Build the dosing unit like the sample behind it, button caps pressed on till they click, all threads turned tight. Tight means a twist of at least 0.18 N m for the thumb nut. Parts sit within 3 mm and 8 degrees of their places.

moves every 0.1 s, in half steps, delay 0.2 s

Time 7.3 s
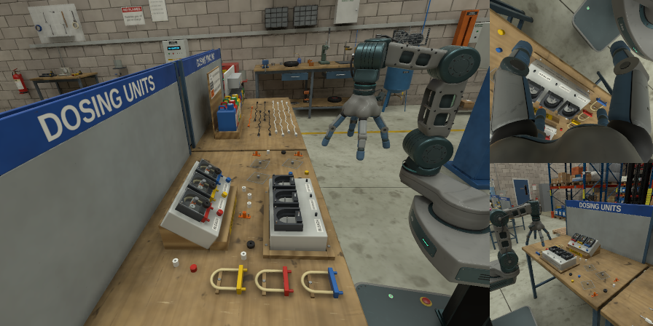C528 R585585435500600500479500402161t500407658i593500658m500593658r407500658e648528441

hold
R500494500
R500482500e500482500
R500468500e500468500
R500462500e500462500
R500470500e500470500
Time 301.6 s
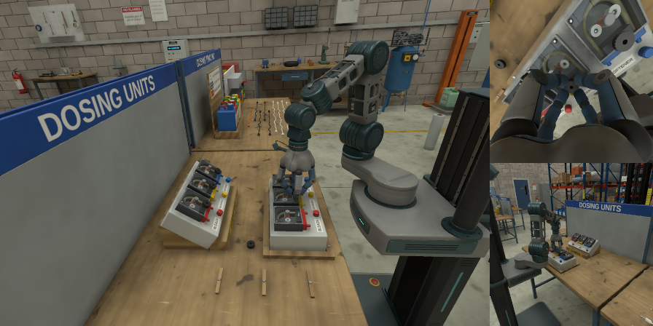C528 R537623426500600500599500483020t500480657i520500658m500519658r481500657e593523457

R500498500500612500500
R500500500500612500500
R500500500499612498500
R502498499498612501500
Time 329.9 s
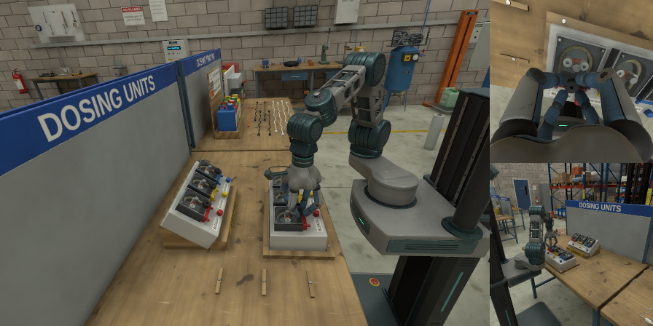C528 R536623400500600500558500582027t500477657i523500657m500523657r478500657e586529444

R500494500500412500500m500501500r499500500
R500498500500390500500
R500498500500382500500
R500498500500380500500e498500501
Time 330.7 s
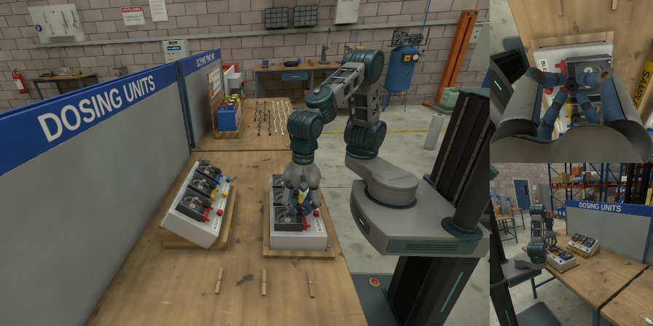C528 R536621400500600500433500574029t500476657i524500657m500524657r476500657e585528445

R500500500500380500500
R500500500501378502500
R500500500501378502500
R500500500502380499500e499500498
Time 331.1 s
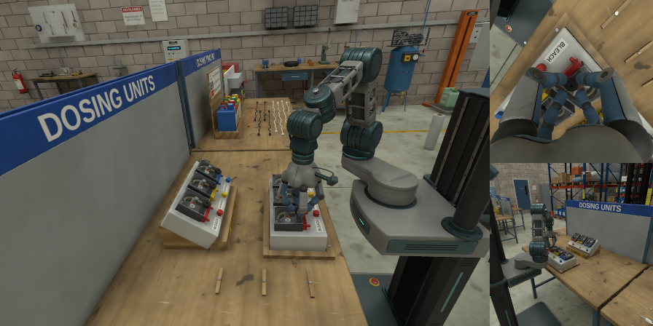C528 R536621400500600499400500495029t500476657i524500657m500524657r476500657e584526445

R500500500502380499500
R500500500500380500500
R500500500500380500500
R500500500500380500500
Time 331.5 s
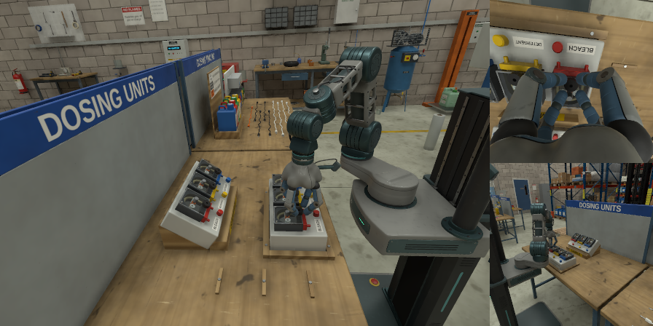C528 R536621400500600500441500419029t500476657i524500657m500524657r476500657e584526445

R500500500500380500500
R500500500501380502500
R500500500501380502500
R500500500500380500500
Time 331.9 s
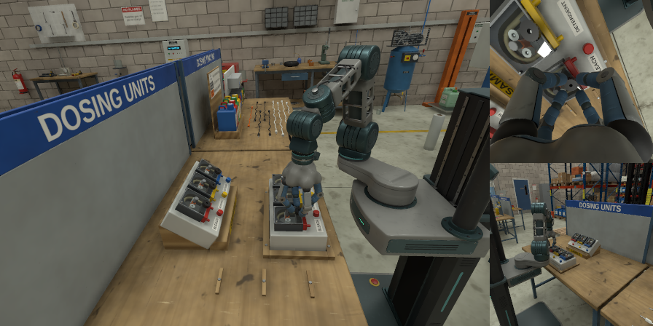C528 R536621400500600500524500403029t500476657i524500657m500524657r476500657e583525446

R500500500500380500500
R500500500501380502500
R500500500501380502500e504504498
R500500500500380500500
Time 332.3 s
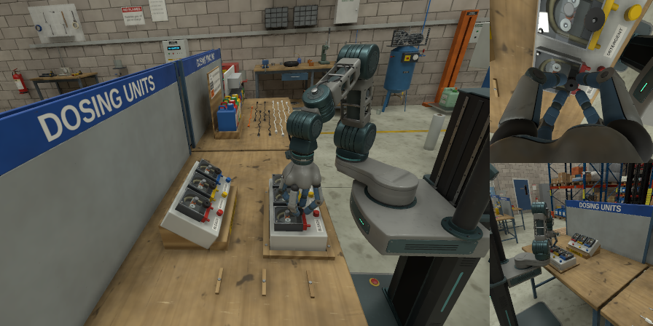C528 R536621400500600500590500457029t500476657i524500657m500524657r476500657e582524446

R501504502500380500500
R499504498500406500500
R500504500500454500500
hold
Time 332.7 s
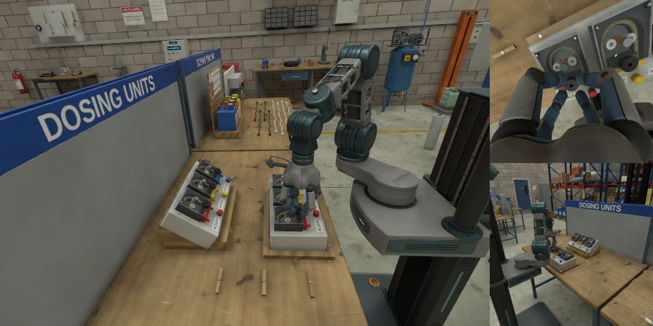C528 R536621400500600500591500541029t500476657i524500657m500524657r476500657e582524446

hold
hold
R499502498501506502500t500504500i495500500m500495500r504500500
R500506500501512502500
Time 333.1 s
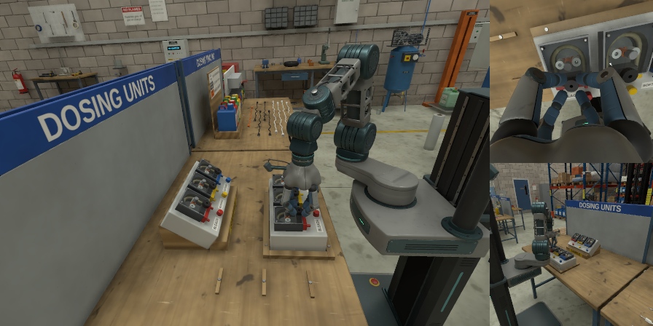C528 R536622400500600500586500551029t500476657i524500657m500524657r476500657e582524446

R500506500502514499500m500495500r504500500
R500502500500520500500t500504500i499500500m500498500r504500500
R500500500500554500500t500499500m500501500r504500500
R500500500500590500500t500503499i493500497m500493497r505500498
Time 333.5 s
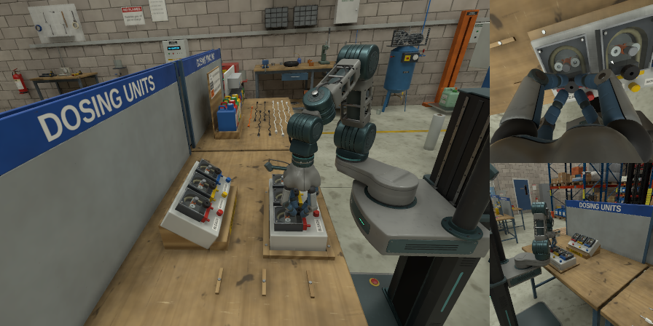C528 R536622400500600500590500543022t500480657i521500658m500520658r480500657e582524445

R500502500500608500500t500507496i486500493m500485493r512500494
R500502500500612500500t500512494i480500490m500481490r517500490
R500500500500612500500r516500491
R500500500500612500500i482500491m500483491e506506499
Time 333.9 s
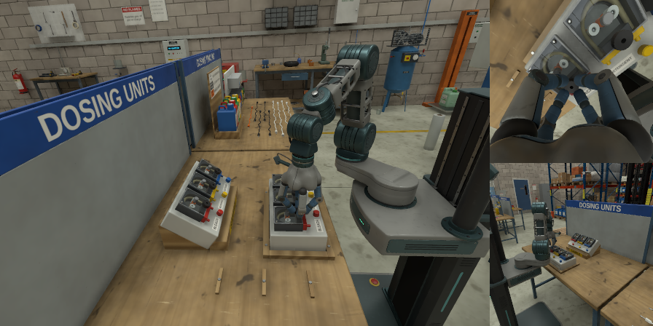C528 R536623400500600500598500481019t500481657i520500657m500519657r482500657e582524445

R500500500500612500500
R502500499498614501500
R500500500500612500500
R502498499500612500500
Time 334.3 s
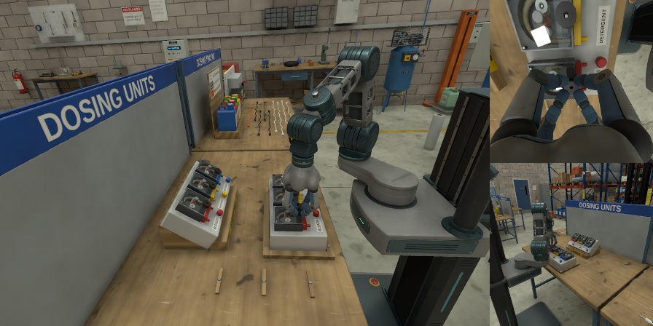C528 R536623400500600500552501415019t500481656i519500657m500518657r482500657e582525445

R502500499500612500500
R502500499498612501500
R502500499498612501500e508508498
R502500499500612500500
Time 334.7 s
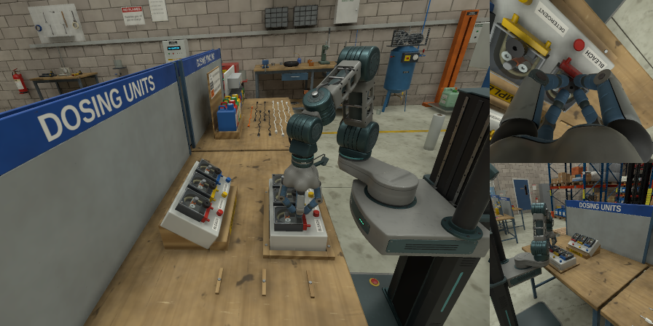C528 R536623400500600501473500404019t500481656i519500657m500518657r482500657e582525445

R502498499500612500500
R502500499500612500500
R502500499498612501500
R502500499498612501500
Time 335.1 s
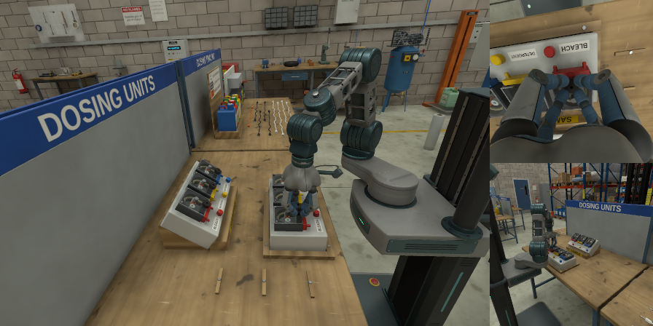C528 R536623400500600501411500455019t500481656i519500657m500518657r482500657e583526444

R501500497500612500500
R501500497500612500500e505508497
R501500497498612501500
R501498497498612501500
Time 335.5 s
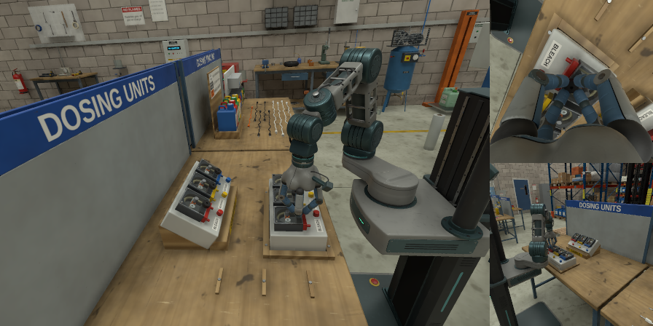C528 R536623400500600501406500534019t500481656i519500657m500519657r482500657e584527444

R499500498500612500500
R499500498500612500500
R501500497498612501500
R499500498498612501500
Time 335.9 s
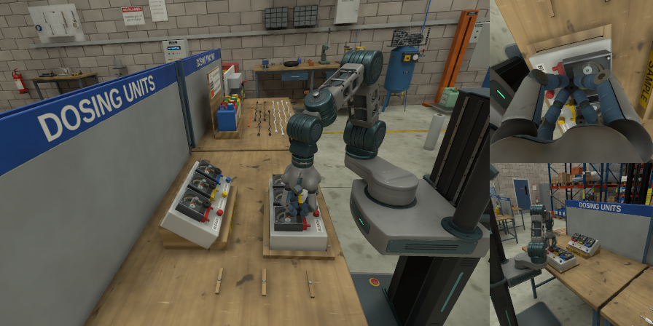C528 R536623400500600501461499592019t500481656i519500657m500519657r482500657e585528444

R499498498501612502500
R499500498501604502500
R499500498498566501500
R500498500498526501500i483499491m501483492r516499491
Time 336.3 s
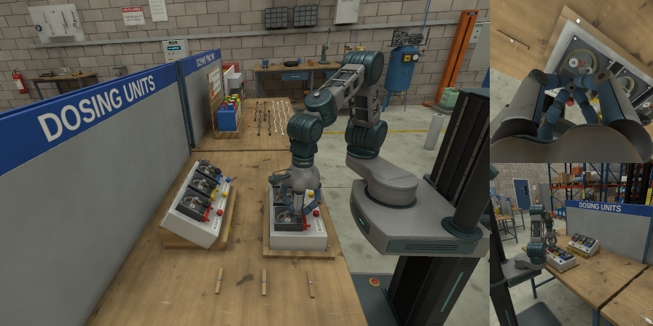C528 R536623400500600501541499591019t500481656i519500657m500519657r482500657e585528444

hold
Rt500508496i485499493m501486493r514499493
Rt500505498i491499496m501491496r508499496
R499500498499500498500t500502500i497500499m500497499r503500499
R499498498499498498500t500499500i501500500m500501500r499500500
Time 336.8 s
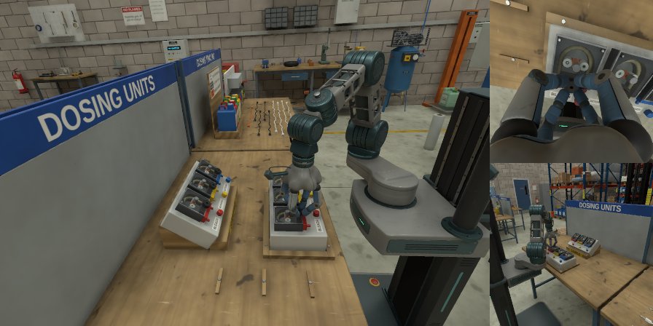C528 R536623400499600500558500581019t500481656i519500657m500519657r482500657e586528444

R500492500499484498500t500497500i503500500m500503500r497500500
R500488500500464500500
R498490501500430500500
R498496501500398500500i501500500m500502500r498500500
